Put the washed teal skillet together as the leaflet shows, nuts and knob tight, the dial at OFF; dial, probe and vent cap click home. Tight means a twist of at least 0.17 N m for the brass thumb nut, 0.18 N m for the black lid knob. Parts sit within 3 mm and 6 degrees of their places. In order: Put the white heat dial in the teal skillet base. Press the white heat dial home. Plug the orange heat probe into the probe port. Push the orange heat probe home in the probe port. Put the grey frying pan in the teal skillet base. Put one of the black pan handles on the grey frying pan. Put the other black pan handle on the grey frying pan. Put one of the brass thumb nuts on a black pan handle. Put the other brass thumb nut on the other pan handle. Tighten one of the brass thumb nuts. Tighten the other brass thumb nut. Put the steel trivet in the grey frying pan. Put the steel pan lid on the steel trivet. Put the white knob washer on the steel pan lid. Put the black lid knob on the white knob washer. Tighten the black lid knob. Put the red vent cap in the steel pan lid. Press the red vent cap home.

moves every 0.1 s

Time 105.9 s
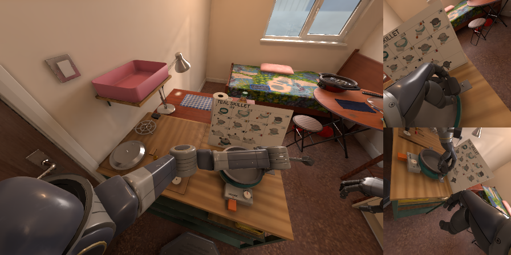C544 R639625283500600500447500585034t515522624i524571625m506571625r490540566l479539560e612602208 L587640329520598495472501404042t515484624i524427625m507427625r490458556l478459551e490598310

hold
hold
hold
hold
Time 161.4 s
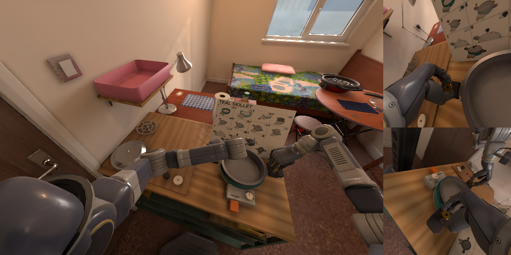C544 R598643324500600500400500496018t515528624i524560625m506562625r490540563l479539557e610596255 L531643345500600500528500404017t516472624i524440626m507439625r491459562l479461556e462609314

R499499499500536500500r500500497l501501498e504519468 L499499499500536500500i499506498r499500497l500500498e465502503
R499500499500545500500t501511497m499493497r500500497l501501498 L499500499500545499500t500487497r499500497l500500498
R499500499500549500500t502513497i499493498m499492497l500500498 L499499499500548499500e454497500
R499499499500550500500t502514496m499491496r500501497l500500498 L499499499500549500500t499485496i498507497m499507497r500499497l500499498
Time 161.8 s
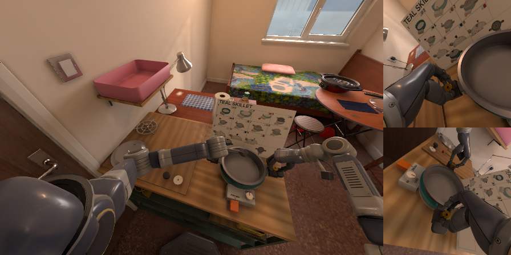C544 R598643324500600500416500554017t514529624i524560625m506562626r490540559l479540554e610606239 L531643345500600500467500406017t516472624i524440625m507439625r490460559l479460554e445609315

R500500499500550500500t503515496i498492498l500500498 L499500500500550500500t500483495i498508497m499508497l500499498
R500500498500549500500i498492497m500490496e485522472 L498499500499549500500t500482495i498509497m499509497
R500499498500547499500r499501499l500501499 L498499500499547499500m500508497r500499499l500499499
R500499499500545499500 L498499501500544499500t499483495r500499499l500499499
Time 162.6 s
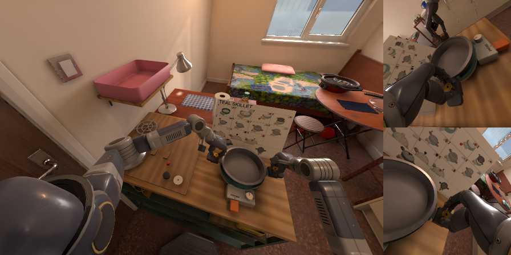C544 R598643324500600500538500593016t516530624i524561625m506562625r490542556l478542551e594623228 L531644345500600501401500514017t516471624i524440626m506439626r490458556l478458551e435599320

R500499498500549500500t501513496m500491496 L499499501499549500500
R500500498500550500500t501514496r500501500 L499499501500550500500
R499499499499546499500e495494538 L499499500500546500500e548477512
R499499499499537499500t500513496 L499499500500537500500
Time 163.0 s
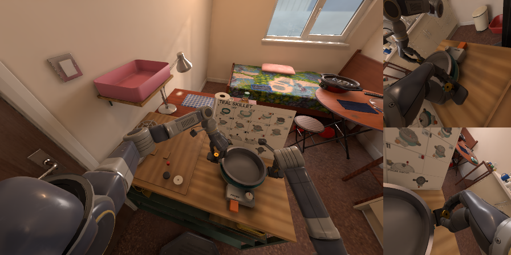C544 R599643324500600500589500545017t516530624i524561625m506562625r490543556l478542551e591623241 L531644345500600500435500576016t516471624i524440626m506439625r490458556l478458551e452591326

R499499499500525500500t501514496 L500498500500525500500
R498499499500512500500t501512497i499493498m500492497 L500498500500512501500
Rt501514496i499492498m499491496 Lt497484495r500499499
Rm499490496
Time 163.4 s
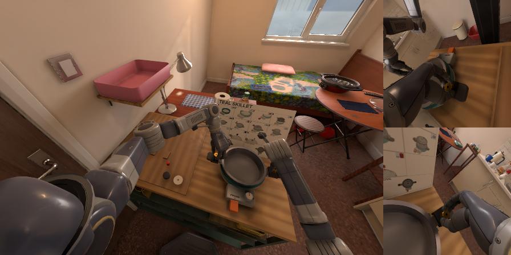C544 R599643324500600500597500523017t515530624i524561625m506562626r490543556l478542551e589622247 L531643345500600500454500589017t516471624i524440626m506439625r490458556l478458551e460588326

R499499499
L499499499500500500500
hold
hold
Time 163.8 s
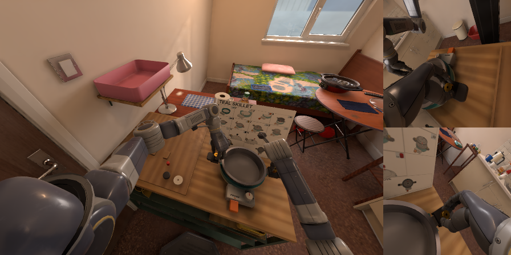C544 R599643324500600500597500523016t515530624i524560626m506562625r490543556l478542551e589622247 L531643345501600500454500589017t515471624i524440626m506439625r490457556l478458551e460588326

hold
Rt501510497i499495498m500494497 L500499499500499501500t499489497i499507498m500506498
R499499499500498500500t500502500i500499500m500498500 L500499500500498501500t500498500i500502500m500501500
Rt500499500i500501500m500501500 L500499500500499500500t500501500i500499500m500499500
R499499499500500500500t500498500i500502500m500502500 L500499500500500500500t500502500i500498500m500498500
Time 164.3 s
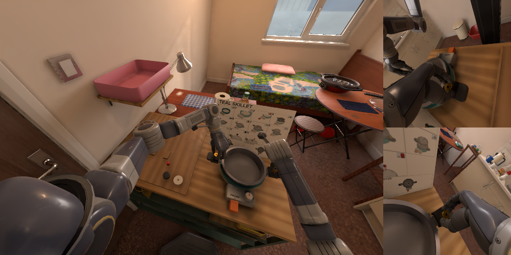C544 R599643324500600500597500524018t515529624i525561626m506563626r490543556l478542551e590622247 L531643345500600500453500588018t516472625i525439626m506438626r490457556l478458551e460588326

R499500499499500500500t500497500i500503500m500503500 Lt499503499i499497499m500497499
R500500499499497501500t500495500i500507500m500506500r500499501l500500501 L499499500500497501500t499505500i499493500m500494500r500500501l500500501
R500500499500487501500i499508500m500506500r500498503l500498504 L499499499500487501500i499491499m500493500r500502504l500502504
R500499499500476500500r500497505l500499503 L499499498500476500500t500502500r500503505l500501503
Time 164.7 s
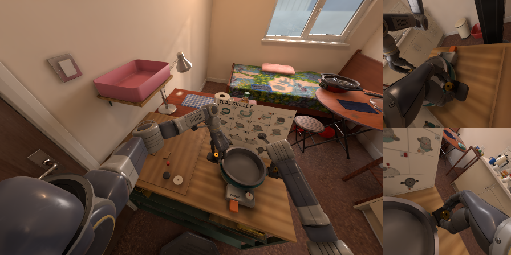C544 R599643324499600499595501532029t515524624i524568626m506569626r490542557l478541552e590623245 L531643345500600500446500584030t515476624i524432626m506432626r490458557l478459552e458589326

R499499499500465500500t500499500r500498506l501498505e507504472 L498499498500465500500i500497500r500502506l501502505e462515495
R499499499500456500500l500500503 L498500499500456500500i500501500l500500503
R499499499501452500500r500500504l500500503 L499500499500452500500i500501500l500500503
R499499499501451500500i500499499l500500502e512495472 L500499498500451500500i500501500r500500502l500500502e463513487
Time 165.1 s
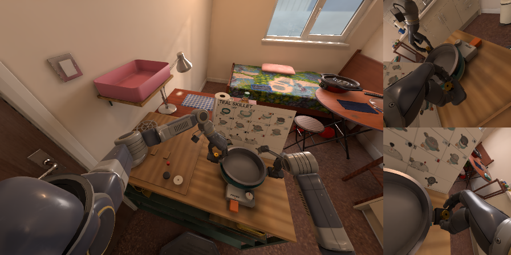C544 R599643324500600499559501581033t515523624i524571626m506570626r490540563l478540557e593624232 L531644345499600500408499538032t515477624i523429625m506429626r490460563l478460557e441596323

R500499499501452500500r500500502 L500499498500453499500r500500502e472513487
R501499499500454500500r500500502 L500499498500454499500r500500502e484519485
R500500499500455501500r500500501l501500501 L500499499499455500500r500500502l501500501
R500499499500456501500 L500499500500455500500
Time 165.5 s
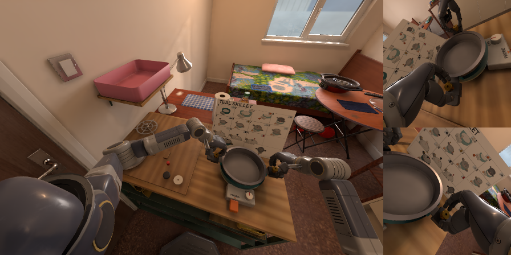C544 R599643324501600499493501600032t515523624i524570625m506571626r490540566l478540558e601618226 L531643345500600499404500470032t515477624i523430625m506429626r490460565l478460558e432603317

R500499499501455501500 L500500500500454500500
R500499500501452500500l500499501 L500500499500452500500l500501501
R500499500500451500500 L499500500500451500500
R499499500500451500500 L499500500500450501500
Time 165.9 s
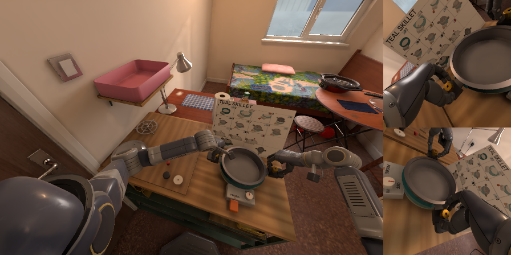C544 R599643324501600500431501572032t515523624i524570625m506571626r490540566l479539560e609609234 L531643345501600499446500416032t515477624i523430625m506429626r490460566l479461560e439610314

R498499499500451501500 L499500500500450501500e544502502
R499499499500451501500 L499500499500450501500e545493506
R499498499501456500500 L498500499501456501500
R499498500501465500500 L498499499501465501500
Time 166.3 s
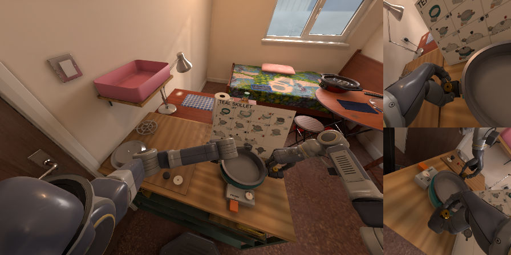C544 R599644324500600500400500509032t515523624i524570625m506571626r490540566l479539560e611598251 L531644345501600500514500401032t515477624i523430625m506429626r490460566l479461560e457610314

R499499499500478500500 L498499498500478501500
hold
L499500499
hold
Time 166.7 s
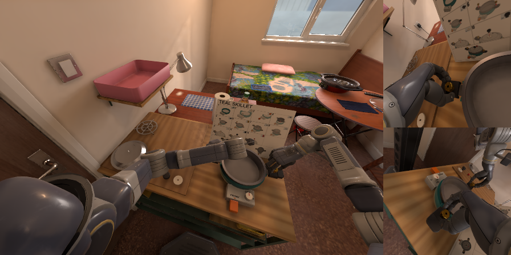C544 R599643324500600500401500490032t515523624i524570625m506571626r490540566l479539560e610595256 L531644345500600501533500406032t515477624i523430625m506429626r490460566l479461560e463610313

Ri500501500m501498499 Li500501500m500502499
R498500499t500504500i500497500m501494499 L499499500499499500500t500496500i500505500m500506499
R497500499500499499500i500497501 L499499501
Rt500504500m500495500 Lt500496500i500505500
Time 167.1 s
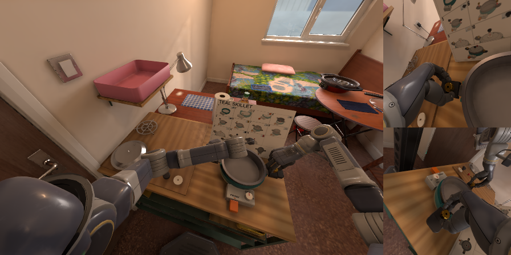C544 R599644324500600500401500490028t515525624i524569625m507567625r490540566l479539560e610595256 L531644345500600500534500406027t515475624i523432625m506433625r490460566l479461560e463609314

R498499498t500504500i500496500m500496500 Lt500497500i500505500m501504500
Rt500504500i500494500m500496500 L499500499t500501500i500505500m501504501
Rt500499500i500494500m500495500 Li500505500
Ri500495500m500501500 Lt500499500i500501500m499500500
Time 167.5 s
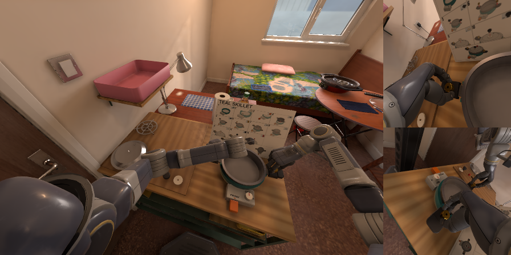C544 R598644324501600500401501489020t515528624i524563626m507563625r490540566l479539560e610595256 L531644345500600500534500406021t515474624i524438626m507437626r490460566l479461560e463609314

Ri500494500 Lt500492498i499503498m499502498r500500499l500500499
Rt500505499i500498499m500497499 Lt501485497i499506498m499505497r500500497l501500497
Rt501511498i499495498m499493498r500500498l500501498 Lt501485496i499507497m500506497
Rt501511498r500500497l501500497 Lt501490497i499506498m500505498r500500497l501499497
